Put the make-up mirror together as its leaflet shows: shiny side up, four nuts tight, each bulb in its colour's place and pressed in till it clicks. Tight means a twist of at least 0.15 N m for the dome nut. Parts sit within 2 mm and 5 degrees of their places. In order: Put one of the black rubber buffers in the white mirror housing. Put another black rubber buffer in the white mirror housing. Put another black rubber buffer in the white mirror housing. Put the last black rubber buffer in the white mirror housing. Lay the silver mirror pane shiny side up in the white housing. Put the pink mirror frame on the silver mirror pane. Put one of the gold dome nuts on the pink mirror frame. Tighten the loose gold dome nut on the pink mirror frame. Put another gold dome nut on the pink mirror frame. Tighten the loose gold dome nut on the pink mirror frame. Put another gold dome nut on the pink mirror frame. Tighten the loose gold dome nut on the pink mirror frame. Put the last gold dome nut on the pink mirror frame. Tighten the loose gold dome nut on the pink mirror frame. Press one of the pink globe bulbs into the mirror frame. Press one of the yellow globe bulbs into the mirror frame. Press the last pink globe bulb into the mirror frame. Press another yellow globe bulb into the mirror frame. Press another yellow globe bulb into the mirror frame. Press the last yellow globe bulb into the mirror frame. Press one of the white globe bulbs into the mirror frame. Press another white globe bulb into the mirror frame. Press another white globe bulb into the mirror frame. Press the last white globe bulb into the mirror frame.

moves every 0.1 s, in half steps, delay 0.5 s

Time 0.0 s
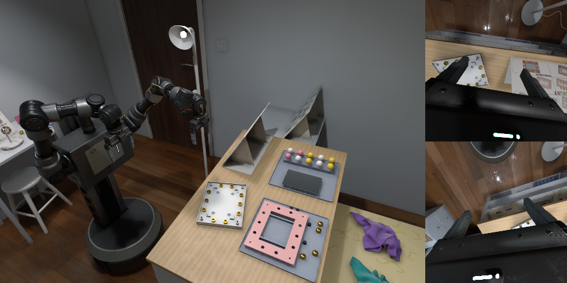C536 R380697502500600500555500584110e311630485 L470713550500600500555500583110e420652589

hold
R500498500 L500498500
R500492500e500492500 L500492500e500492500
R500484500e500484500 L500484500e500484500
R500476500e501476498 L500476500e501476502
R498470499e501470498 L500470500e502470501
R498464499e501462498 L500462500e501462502
R500456500e500458500 L498456499e500456500
R500450500e498454506 L498450499e495454495
R499446502e497456510 L500446500e493454490
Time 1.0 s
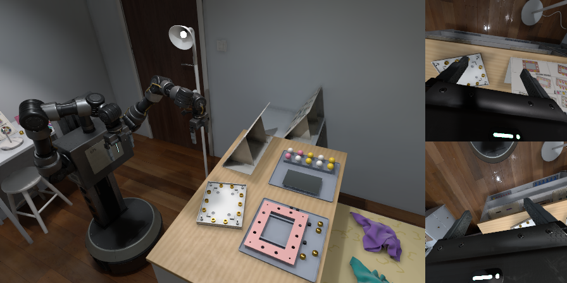C536 R380695502500600500555500584110e311627485 L470711550500600500555500583110e420649589

R500448500e498456506 L500448500e494454492
R500456500e499456502 L500454500e500456500
R500456500e500456500 L500456500e500456500
R500456500e500456500 L500456500e501458498
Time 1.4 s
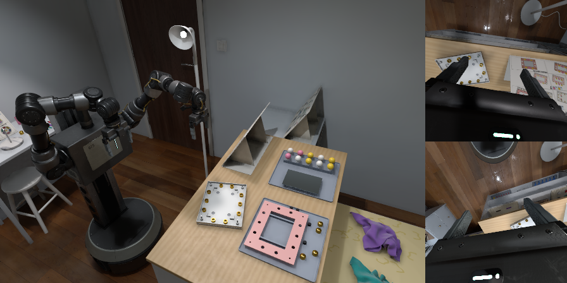C536 R380687502500600500555500583110e311618485 L470703550500600500555500583110e420640588

R500458500e501456498 L500458500e502458501
R500458500e500456500 L500458500e501456502
R500456500e500456500 L500456500e500456500
R500456500e501456498 L500456500e500456500
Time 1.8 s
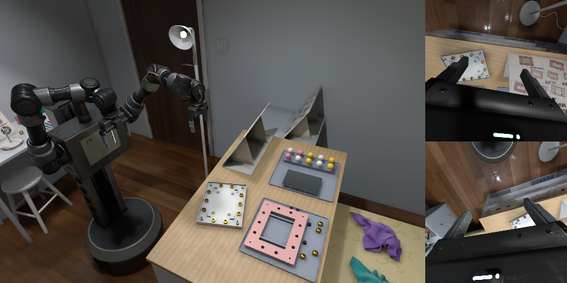C536 R380676502500600500555500584110e310609486 L470692550500600500555500583110e419631588

R498456499e500456500 L500456500e500456500
R498458499e500456500 L500458500e501456502
R500456500e500456500 L500454500e500456500
R500456500e501456498 L499456502e501456502
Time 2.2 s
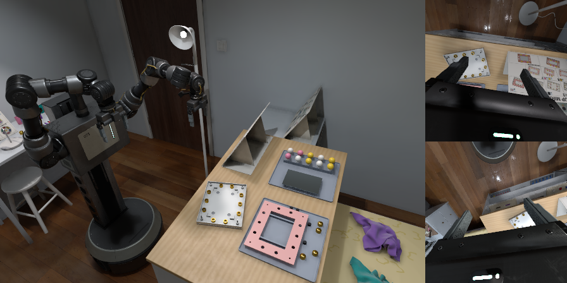C536 R380667502500600500555500584110e310600486 L470683550500600500555500583110e419622587

R499454502e500456500 L500454500e498456499
R499456502e500456500 L500456500e500456500
R500454500e499456502 L500454500e499456498
R500456500e500458500 L500458500e500458500
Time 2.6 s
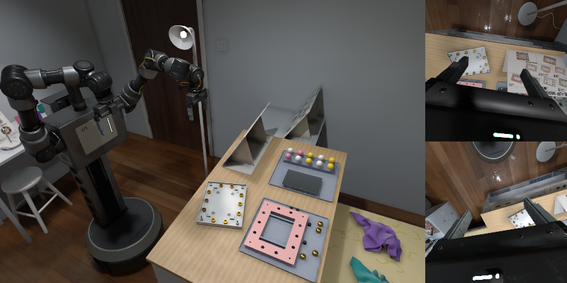C536 R380658502500600500555500584110e310590486 L470674550500600500555500583110e419612588

R500458500e501458498 L500458500e499458502
R500458500e500458500 L500458500e500458500
R500456500e499458502 L500456500e500458500
R500458500e500458500 L498458499e499458502
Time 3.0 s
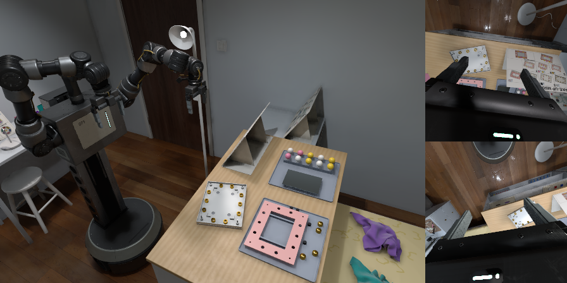C536 R380650502500600500555500584110e310584486 L470666550500600500555500583110e419605587

R498460499e501458498 L498458499e499458502
R498458499e501458498 L500458500e500458500
R500458500e500458500 L500458500e502458501
R500458500e500458500 L500458500e502458501
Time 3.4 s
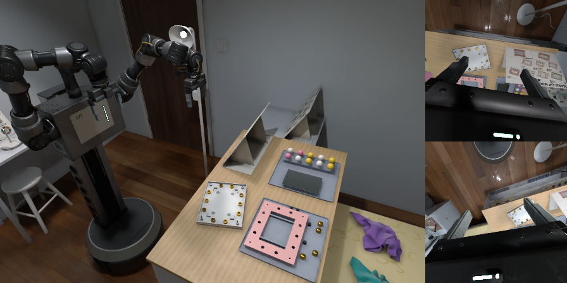C536 R380641502500600500555500584110e310575486 L470657550500600500555500583110e419597588

R500458500e500458500 L500458500e499458502
R500458500e500458500 L500458500e500458500
R500458500e500456500 L500456500e500456500
R500456500e500456500 L500456500e502456501
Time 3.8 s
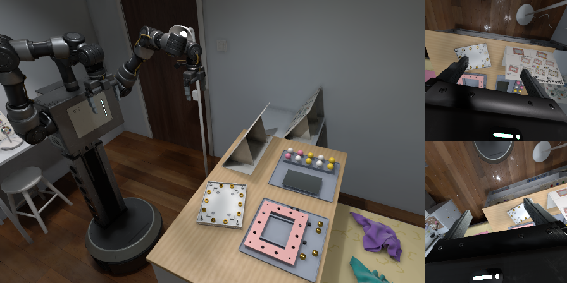C536 R380631502500600500555500584110e310564486 L470647550500600500555500583110e419586588

R498460499e501458496 L498460499e503458505
R498466499e502460492 L500466500e506460508
R500472500e502464492 L500472500e505464510
R500480500e503476497 L500480500e503476505
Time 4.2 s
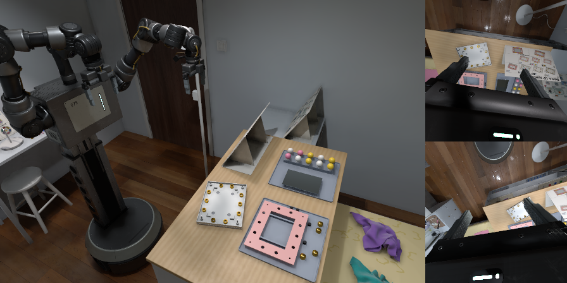C536 R380622502500600500555500584110e310555486 L470638550500600500555500583110e419577588

R500488500e500488500 L500488500e499488502
R500494500e499496502
hold
hold
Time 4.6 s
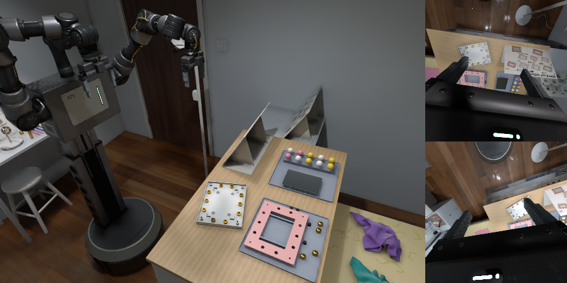C536 R380614502500600500555500583110e311546485 L470630550500600500555500583110e420568589

hold
B504500502
B512500507
B523500514
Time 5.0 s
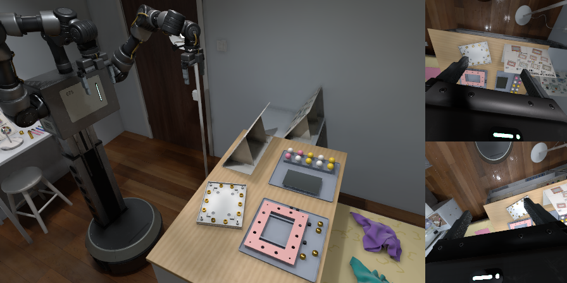C536 R380612502500600500555500584110e311544485 L470628550500600500555500583110e420567589

B534501521
L511506497 B543501526
B552501530
B559502534
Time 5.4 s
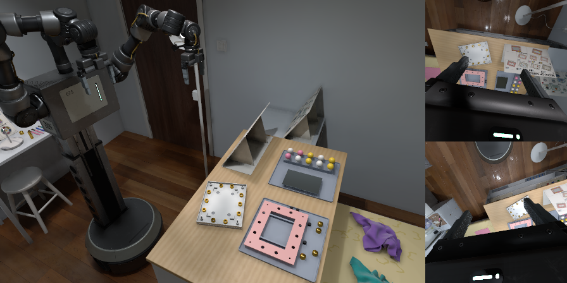C536 R380612502500600500555500584110e313545484 L471628550500600500555500584110e422567589

L502500501 B564502539
L501500502 B567503540
R503500503 B568503540
R503500503 B567503540
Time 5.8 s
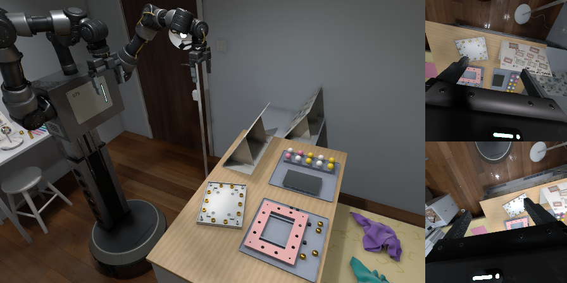C536 R397612499500600500549500587110e333545475 L484628553500600500549500587110e434566588

B565502537
B562502535
B555502533
B548502529
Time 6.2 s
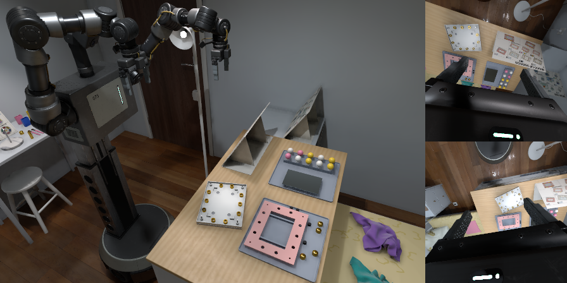C536 R428612496500600500539500592110e368545465 L508628560500600500539500592110e454566589

B538501522
L493496502 B528501515
R490496499 L492496498 B516501509
L490494497
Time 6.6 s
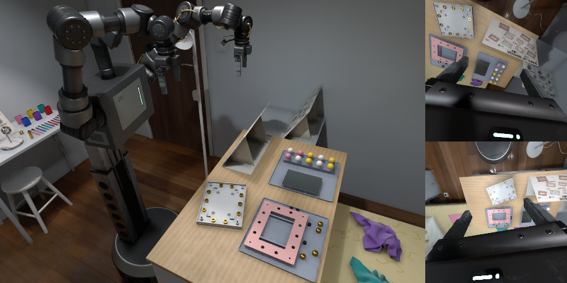C536 R459612496500600500529500596110e401545459 L531628568500600500529500596110e473566592

B501500495
B500500488
B500500480
B499500473
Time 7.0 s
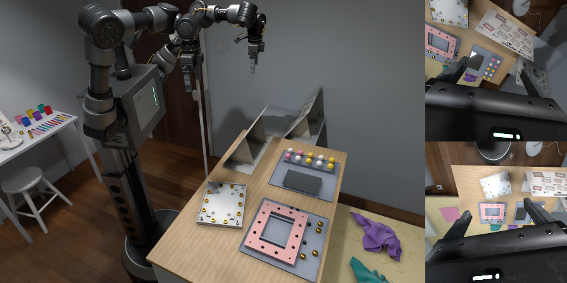C536 R476612498499600500523500597110e417545458 L544629575500600500523500597110e483567594

L505502495 B500500465
R501500496 B500500457
B500500449
L495498496 B500500443
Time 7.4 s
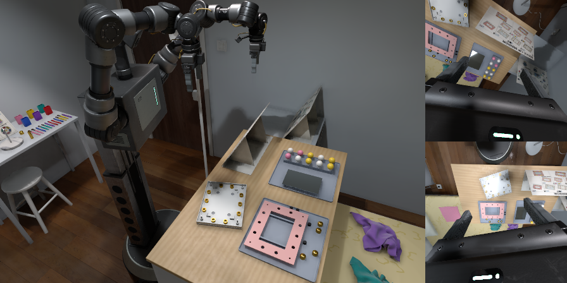C536 R474612497500600500524500597110e416544457 L544627572500600500524500597110e484566592

L497498497 B500500437
R499500498 B500500433
B500500427
B500500424
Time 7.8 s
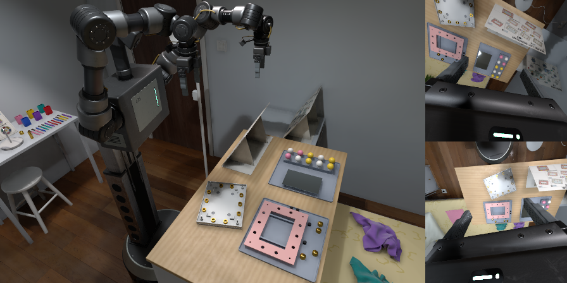C536 R470612486500600500535500594110e405544454 L548628553500600500535500593110e491567577

B500500419
L496498499 B500500416
B500500415
B500500415
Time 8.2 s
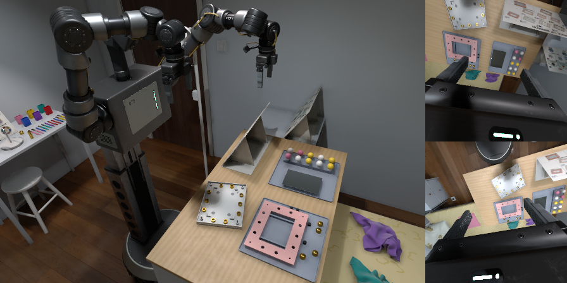C536 R461612473500600500550500587110e393544451 L549628526500600500550500586110e496567561

B500500414
R499500502 B500500413
B500500416
B500500418
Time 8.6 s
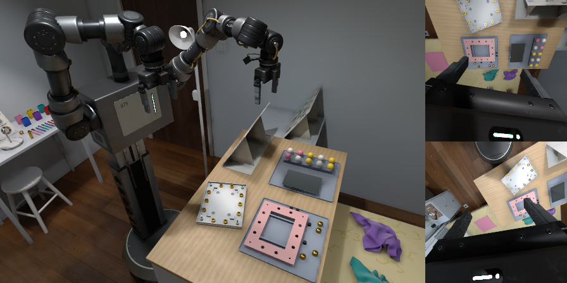C536 R443612455500600500571500571110e369544452 L541628483500600500571500570110e500567528

B500500419
B501500422
B501500427
B500500432
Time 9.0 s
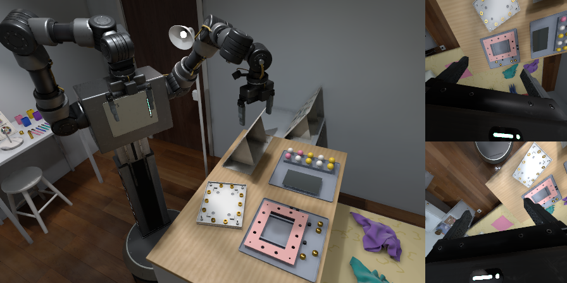C536 R422612443500600500586500551110e350544459 L524628445500600500586500550110e495567499

B500500437
B500500443
B500500449
B500500456
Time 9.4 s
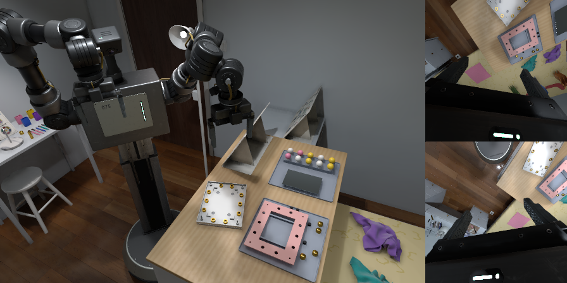C536 R400612437500600500596500529110e334544468 L500628416500600500596500529110e485567475

R504500501 L504500501 B500500463
B500500470
L504500501 B500500479
B500500487
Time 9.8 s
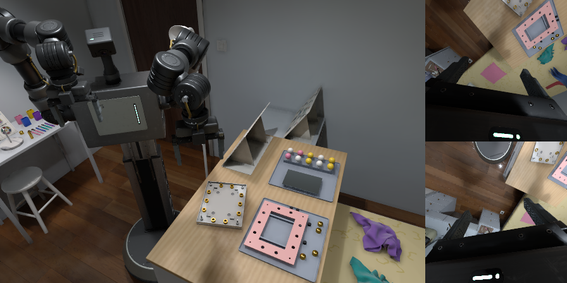C536 R383612435500600500599500512110e324544478 L477628397500600500599500512110e473567459

L503500503
hold
hold
R502500501
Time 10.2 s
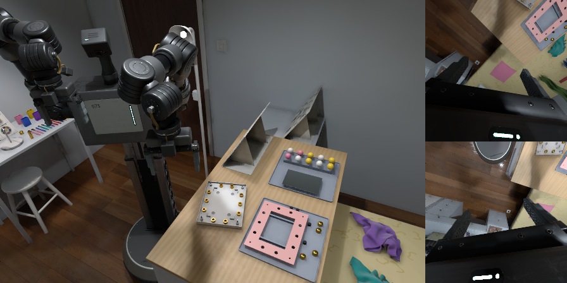C536 R373612436500600500600500501110e320544484 L463628388500600500600500501110e467567451

hold
hold
hold
hold
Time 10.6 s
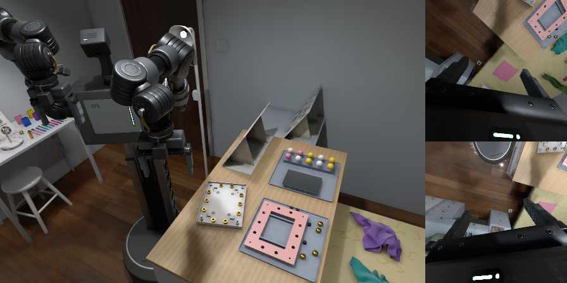C536 R372612436500600500600500500110e319544484 L461628387500600500600500500110e466567450

hold
L517516505499508498460
L534536512499516496460e553498519
L553556517497524495460e576502526
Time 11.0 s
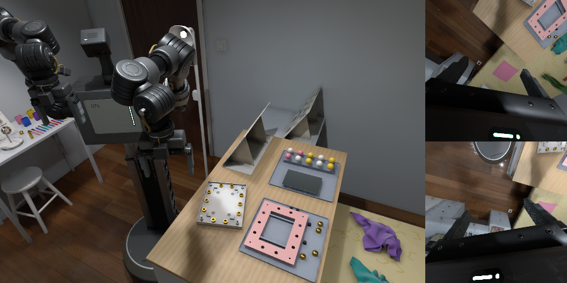C536 R372612436500600500600500500110e319544484 L462628387500600500600500500110e467567450

L567568521497530495460
L574576523498534493460
L576578524498536491460
L572578525498536491470
L570576524498536491500e581542517
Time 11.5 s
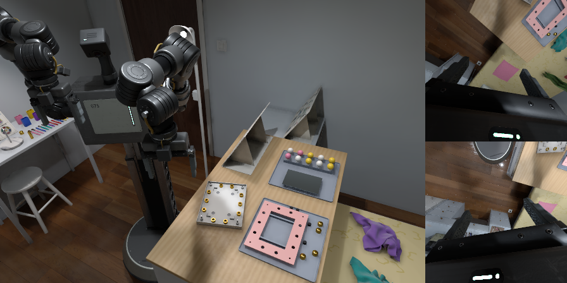C536 R371612436500600500600500500110e319544484 L466633389502600500600498492093e476567453

L572576525498534491500e582556513
L576580524499534489500e577558516
L576580524501534490500e570560516
L574578523501536490500e565558519
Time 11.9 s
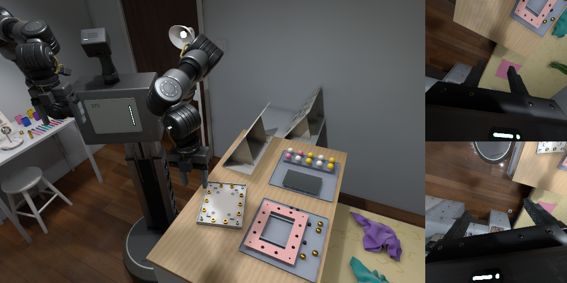C536 R372612436500600500600500500110e319544484 L482649393507600497594492468036e493572457

L572576525501536490500e563564520
L572576525501534488500e559564521
L574578525501534488500e556568522
L574578523501534488500e553572526
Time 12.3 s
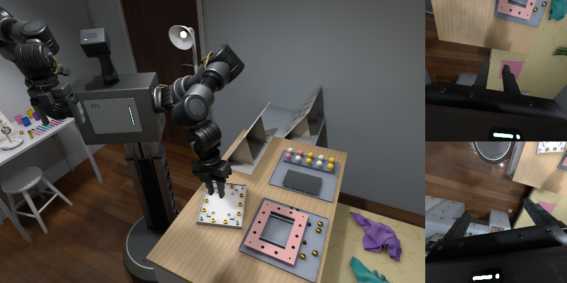C536 R372612436500600500600500500110e319545484 L495663398512599494584487448027e505581460

L574578523503534488500e548572528
L574578523503534488500e545574532
L573578523503534488500e541574532
L572578525504534487500e538576536
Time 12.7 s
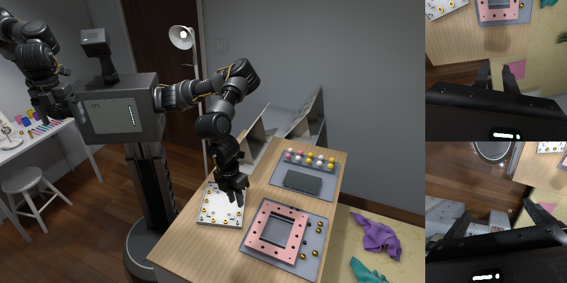C536 R372612436500600500600500500110e319545484 L510680403517598491567482428027e519594463

L572576525504534487500e533576537
L574578525506534487500e530570542
L574576523506532487500e523560538
L574578523506534487500e519558535
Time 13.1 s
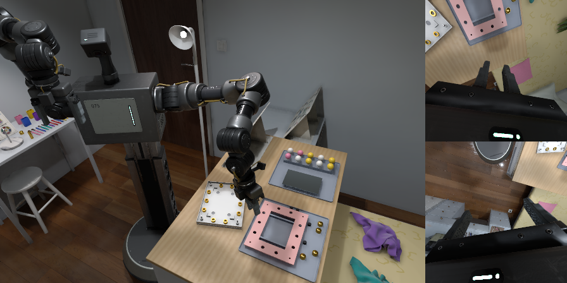C536 R372612436500600500600500500110e319545484 L528699408523597488542479412027e531613471

L574578523506534485500
L574578523506534485500
L573578523506532487500e507536521
L571576522506532487500
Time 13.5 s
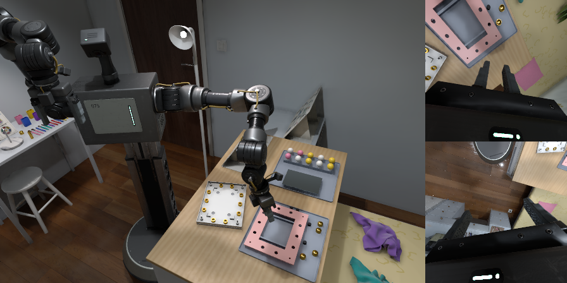C536 R372612436500600500600500500110e319545484 L544715413528595485518480404027e537628478

L573578523506534485500
L573578523506534485500e497542497
L569574522508532486500e493544490
L563570518508530486500e489550487
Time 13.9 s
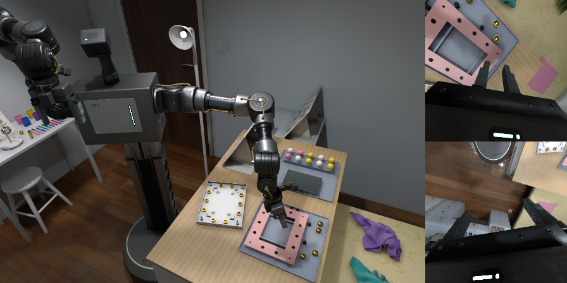C536 R372612436500600500600500500110e319545484 L560732418534593483492485401027e539636483

L551556512505524489500e489544487
L535542510504516493500e490536491
L515520504501510496500
hold
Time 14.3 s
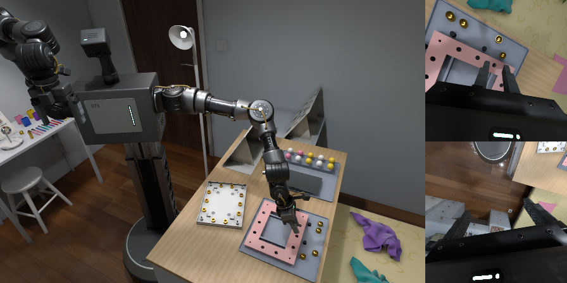C536 R372612436500600500600500500110e319544484 L575748423539590480468493405027e538645482

L498500499
hold
L499504498
L499518496
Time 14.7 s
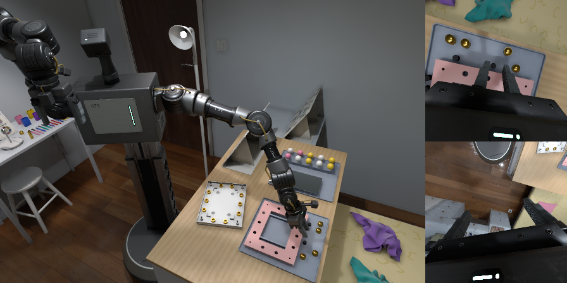C536 R372612436500600500600500500110e319545484 L585759427542588478454500411027e536652480

L500534494
L502546494
L502552494500498500500
L501550496
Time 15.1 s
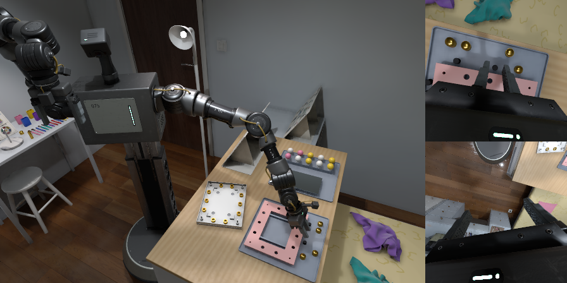C536 R372612436500600500600500500110e319545484 L585759427542588477453500412027e536652480

L498538499
L499520502
hold
L498500499
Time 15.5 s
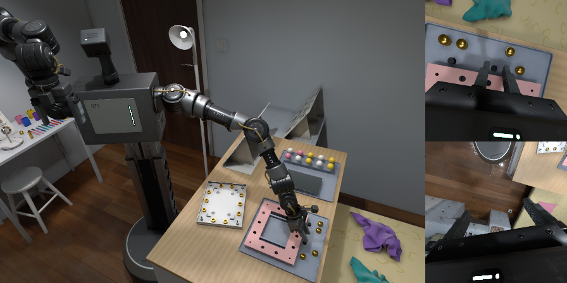C536 R372612436500600500600500500110e319545484 L586765425542588477453500412027e534657477

L498500499500500500483
hold
hold
L500498500
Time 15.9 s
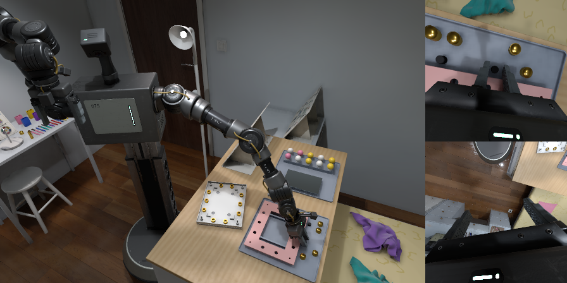C536 R372612436500600500600500500110e319545484 L586773425542588478454500411027e529666473

L500498500
hold
hold
hold
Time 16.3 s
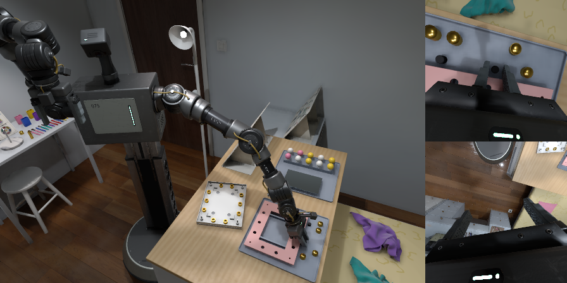C536 R372612436500600500600500500110e319545484 L586774425542588478454500411015e529666473

L500478500
L498452501
L488428513500496500500
L473420528501492502500
L455428548501482504500
L441448562501474504500
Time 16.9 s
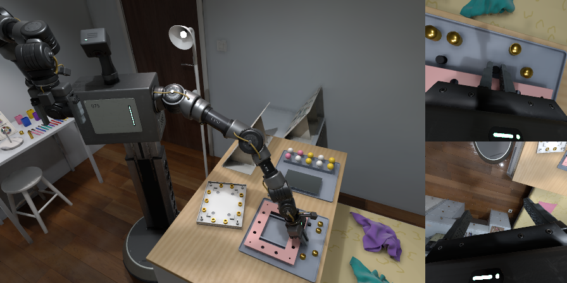C536 R372612436500600500600500500110e319545484 L586773425542588478454500411015e530664474

L430466571501470504500
L427482575502470507500
L424492578503468505500
L424498578503468505500
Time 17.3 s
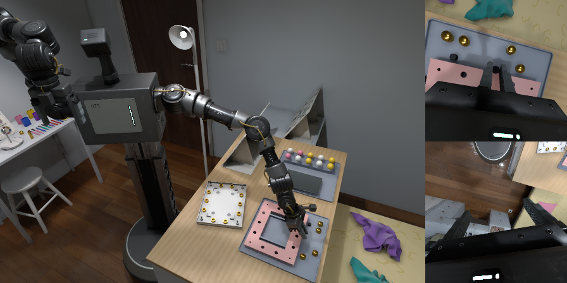C536 R372612436500600500600500500110e319545484 L583761428543588479457500410015e536653481

L424500578503468503500
L425502581501466502500
L423504582502466501500e500498494
L423504580504468501500
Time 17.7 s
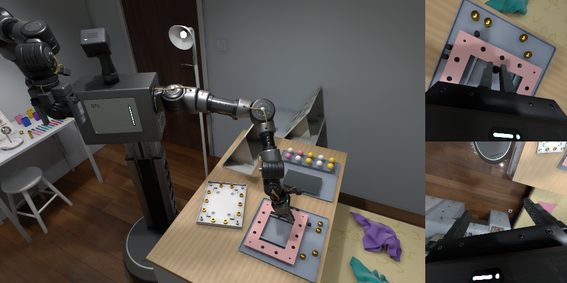C536 R372612436500600500600500500110e319545484 L568752444543590489478499403015e542644495

L422502576504468501500
L423506580502466499500
L423506580502466499500
L423508580502468499500
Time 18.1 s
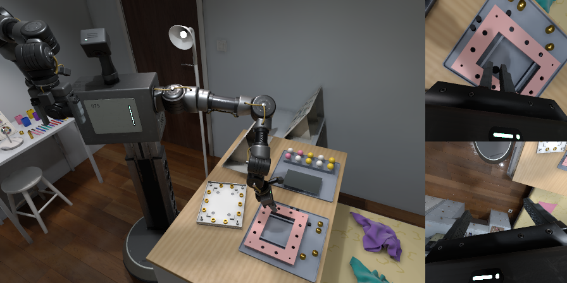C536 R372612436500600500600500500110e319545484 L552752460543590499501499400015e543643498

L426512579503468497500
L424518578504468495500
L427526575504470495500
L435530567503474497500e461556439
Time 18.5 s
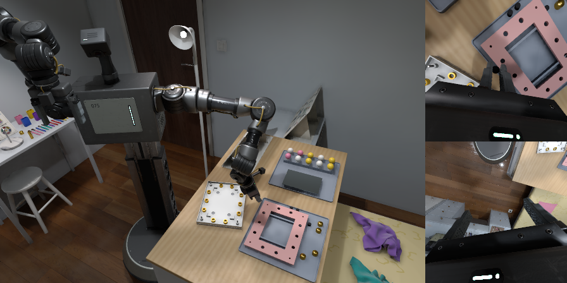C536 R372612436500600500600500500110e319544484 L536752476542590510524500403015e541646493

L449530554503478497500e466550453
L464522538502484499500e475536470
L480512519e486522490
L492504506500498500500e497508497
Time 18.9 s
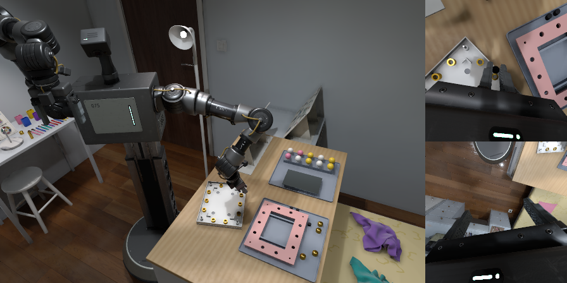C536 R372612437500600500600500500110e319544484 L520755492541589520545500410015e536655482

hold
hold
L501520502
L501542504
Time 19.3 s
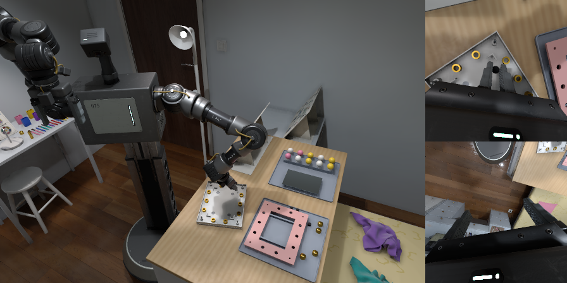C536 R372612436500600500600500500110e319544484 L511760501540588527556500417015e531663476

L501550504
L500542500
L500526500
L500512500
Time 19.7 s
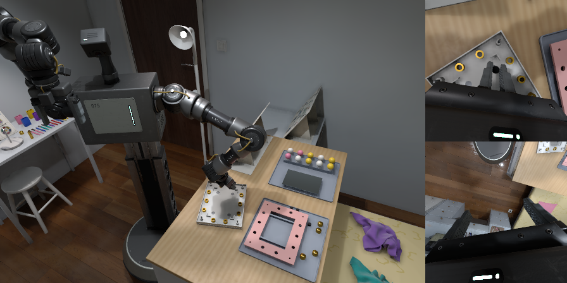C536 R372612436500600500600500500110e319544484 L510761502539588527557500418015e531664475

L500504500
L498506499
L498508501
L499506502
